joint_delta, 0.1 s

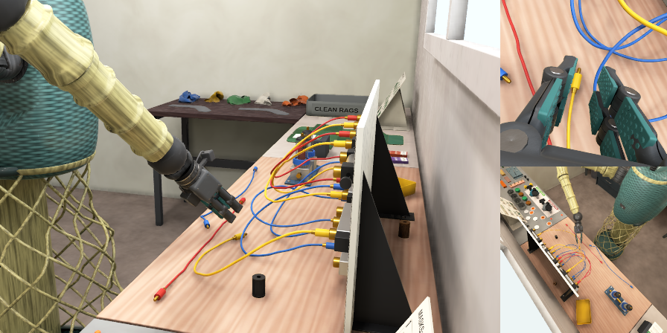R joints 110 40 38 126 12 18 -98, 629 -39 92, 35 62 -71, 87 -50 0, 26. Torso joints 711. Camera 1089 -1113 527, -34 90 -27, 94 35 0

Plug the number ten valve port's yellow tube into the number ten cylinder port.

R467479519478491510509500
